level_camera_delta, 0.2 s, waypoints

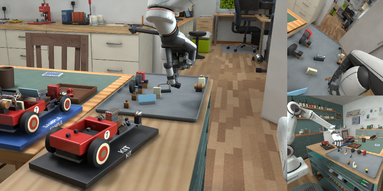R 117 293 1136, 9 100 1, 44 -5 90, 2, tips 21 47 176, 23 77 179, 9 64 89, -15 61 80, -31 59 73. Base. Camera 1137, 0 30 95, 100 -1 0

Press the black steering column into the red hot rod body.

R501491500498483507498t502515496i503486495m500500501r500501500l501499500 B500500500
